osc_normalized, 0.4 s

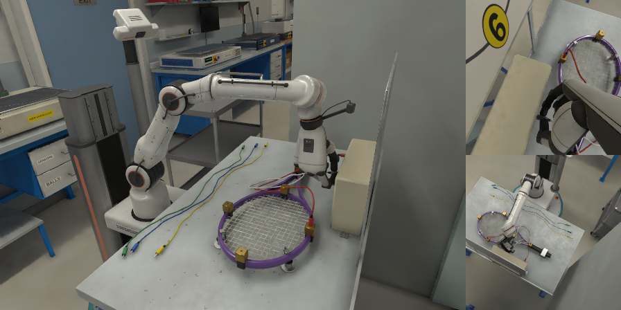R 742 143 118, 32 61 -72, -9 -74 -67, 0, tips 21 53 154, 29 78 157, 9 64 89, -14 61 79, -31 60 72. Base. Camera 870 -755 619, -43 79 -44, 89 46 -5

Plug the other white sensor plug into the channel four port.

[0.034, -0.001, 0.002, 0.000, 0.000, 0.000, 1.00, 0.000, 0.000, 0.000, 0.000, 0.000, 0.000, 0.000, 0.000, 0.000, 0.000, 0.000, 0.000, 0.000, 0.000, 0.000, -0.002, 0.000, 0.000]
